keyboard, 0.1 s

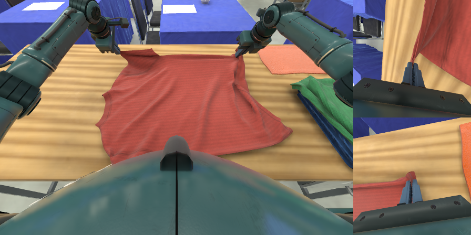R 280 347 604, -13 87 48, 98 6 16, 4. L -258 326 597, 1 86 51, 0 51 -86, 3. Base. Head 0 54. Camera 1216, 0 81 59, 100 0 0

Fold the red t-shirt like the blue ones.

R> d9 f3 w3 j1 x3 L> r1 w9 i2 x2
